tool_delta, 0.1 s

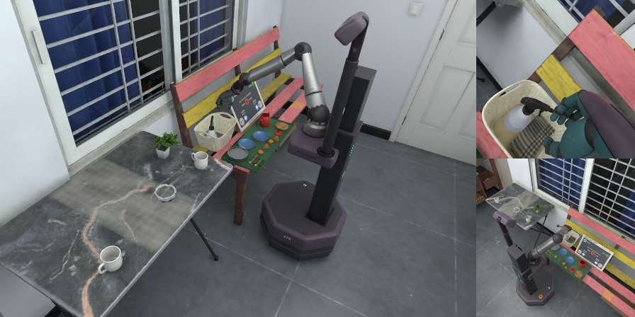R -18 1009 1770, 1 100 0, -99 1 17, 28, tips 16 27 123, 21 69 125, 4 72 125, -12 73 122, -27 75 109. Base. Camera 1771, 4 62 79, 100 -7 0

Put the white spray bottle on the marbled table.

R530555507499500490509t500493501i500504501m500501500r500500500l500500500
